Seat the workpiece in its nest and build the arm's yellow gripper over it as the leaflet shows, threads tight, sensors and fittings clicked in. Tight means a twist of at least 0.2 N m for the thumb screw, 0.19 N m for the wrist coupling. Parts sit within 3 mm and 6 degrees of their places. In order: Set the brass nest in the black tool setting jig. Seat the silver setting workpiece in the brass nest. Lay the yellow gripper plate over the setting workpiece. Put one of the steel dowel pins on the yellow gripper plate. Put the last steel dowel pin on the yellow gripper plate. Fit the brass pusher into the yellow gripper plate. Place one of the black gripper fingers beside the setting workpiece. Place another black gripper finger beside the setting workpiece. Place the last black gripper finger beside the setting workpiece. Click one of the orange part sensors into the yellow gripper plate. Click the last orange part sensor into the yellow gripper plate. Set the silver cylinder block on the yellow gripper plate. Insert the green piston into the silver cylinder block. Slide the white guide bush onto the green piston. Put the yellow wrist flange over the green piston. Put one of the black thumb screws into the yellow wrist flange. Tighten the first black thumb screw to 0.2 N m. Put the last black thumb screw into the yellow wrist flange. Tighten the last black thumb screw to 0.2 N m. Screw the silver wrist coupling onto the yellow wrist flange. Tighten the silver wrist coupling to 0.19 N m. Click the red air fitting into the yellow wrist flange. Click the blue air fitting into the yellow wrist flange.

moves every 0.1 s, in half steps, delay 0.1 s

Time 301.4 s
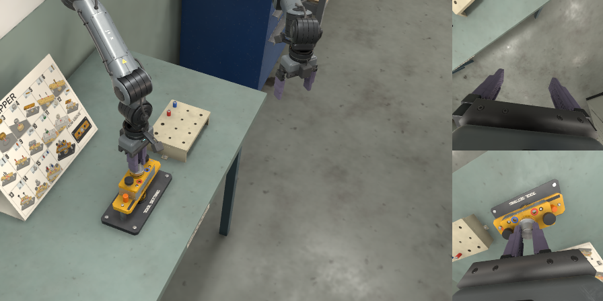C546 R463829546500600500431500428023e424717592 L572796602500600500587500549094e569767688

R500500500500602500500
R500500500500602500500
R500500500500604500500
R502500501500604500500
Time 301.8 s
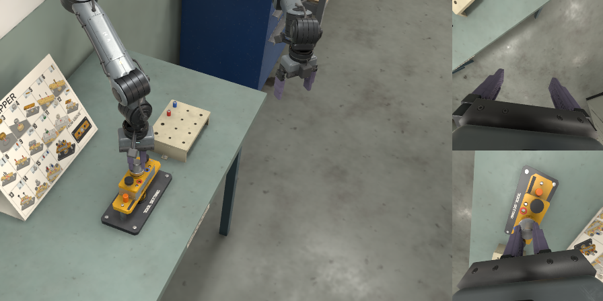C546 R463829546500600500400500499023e423721594 L572796602500600500587500549094e569767688

R502500501500602500500
R503500500500602500500
R503500500500604500500
R503500500500604500500e502508504
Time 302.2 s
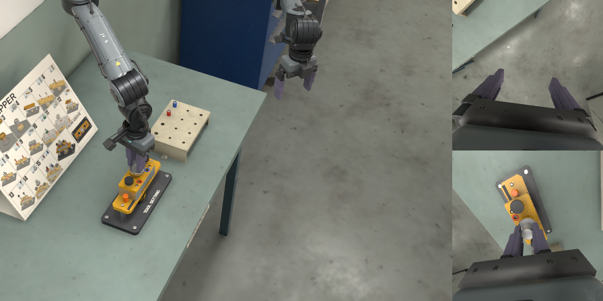C546 R463829546499600500430500571023e422724596 L572796602500600500587500549094e569767688

R503500500501604498500
R503500500500602497500
R501500498498602499500
R501500498500604500500
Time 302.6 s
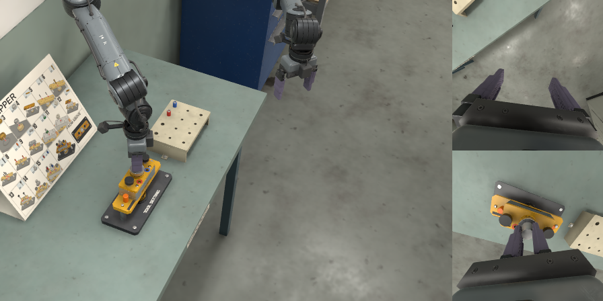C546 R463829546500600500502500600023e422727597 L572796602500600500587500549094e569767688

R501500498500604500500
R501500498498604499500
R501500498498600499500
R501500498501566498500
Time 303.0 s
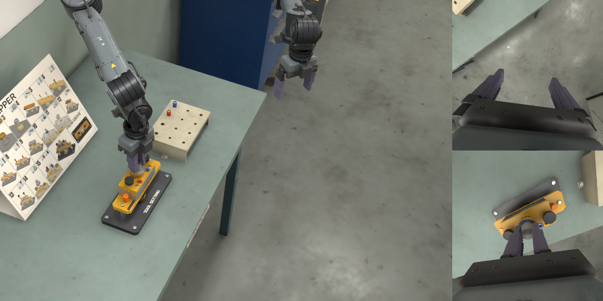C546 R463829546500600500573500568023e422731599 L572796602500600500587500549094e569767688

R501500498501526498500
hold
hold
R501500498500498500515
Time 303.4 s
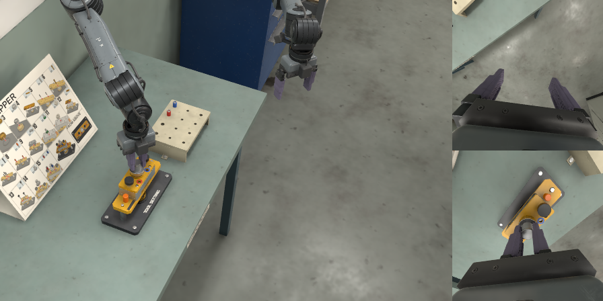C546 R463829546500600500586500551023e422731600 L572796602500600500587500549094e569767688

R501500498500498500509
hold
hold
hold
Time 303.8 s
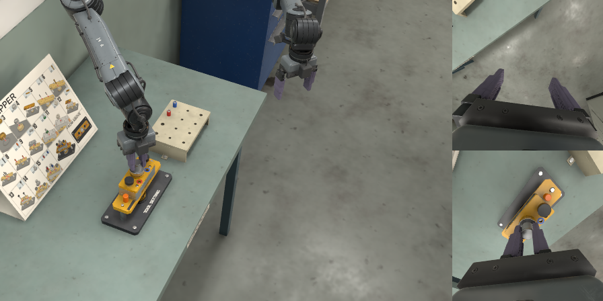C546 R463829546500600500586500552032e423731600 L572796602500600500587500549094e569767688

R500500500
R500500500500484500500
R500500500500442500500
R500500500500408500500
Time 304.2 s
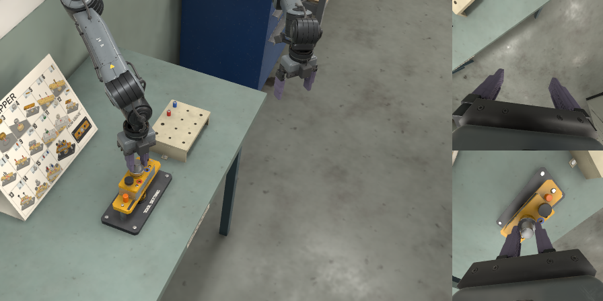C546 R463829546500600500573500568032e423730599 L572796602500600500587500549094e569767688

R500500500500398500500
R500498500500398500500e498478489
R497500500500398500500
R498500499500396500500
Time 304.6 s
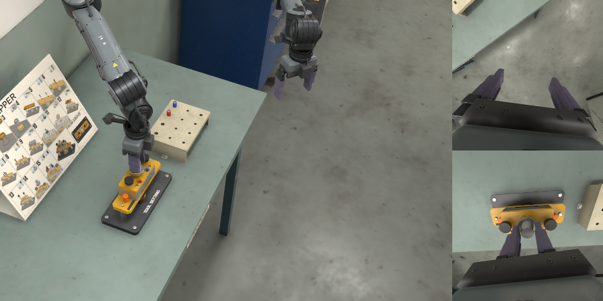C546 R463829546500600500503500600032e422726597 L572796602500600500587500549094e569767688

R502500501500396500500
R503500500500398500500
R498500499500398500500
R497500500500396500500
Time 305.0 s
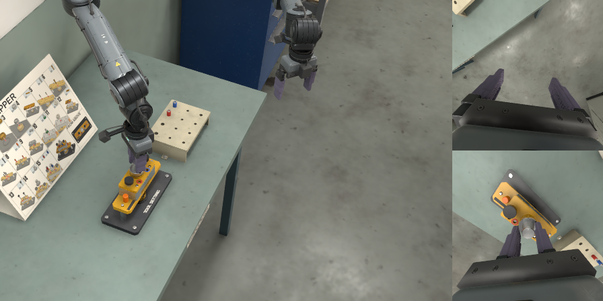C546 R463829546500600500430500572032e423724595 L572796602500600500587500549094e569767688

R500500500500396500500
R500500500500398500500
R500498500500398500500
R500500500500396500500
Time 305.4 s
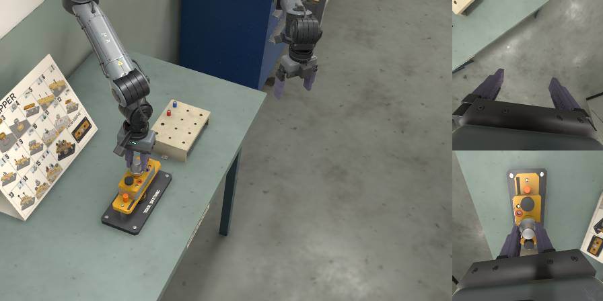C546 R463829546500600500400500500032e423721594 L572796602500600500587500549094e569767688

R500500500500396500500
R500500500500398500500e504480491
R500500500500398500500
R501500498500396500500
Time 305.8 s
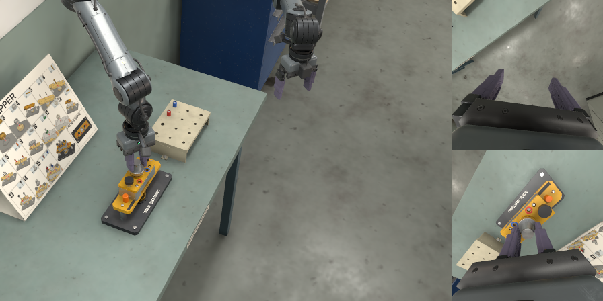C546 R463829546500600500430500428032e424717592 L572796602500600500587500549094e569767688

R499500502500396500500
R500500500500398500500
R500500500500398500500
R500500500500414500500
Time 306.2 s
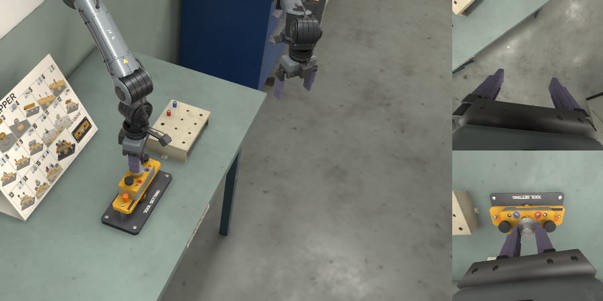C546 R463829546500600500503500400032e425714591 L572796602500600500587500549094e569767688

R499500502500454500500
hold
hold
R501500498500500500468
